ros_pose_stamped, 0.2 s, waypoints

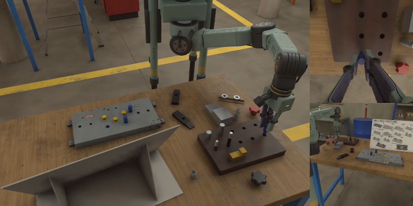R 748 224 83, 1 0 -100, -97 -25 0, 14. Base. Camera 1359 -198 731, -76 3 -65, 6 100 -2
pose: {position: {x: 0.7476, y: 0.2242, z: 0.0829}, orientation: {x: -0.792, y: 0.611, z: -0.003, w: 0.001}}
gripper: {position: 0.0136}
base: {forward: 0.0000, left: 0.0000, turn_left: 0.000}

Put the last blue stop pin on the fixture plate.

pose: {position: {x: 0.7414, y: 0.1878, z: 0.1117}, orientation: {x: -0.791, y: 0.611, z: -0.002, w: 0.000}}
gripper: {position: 0.0069}
base: {forward: 0.0000, left: 0.0002, turn_left: 0.000}
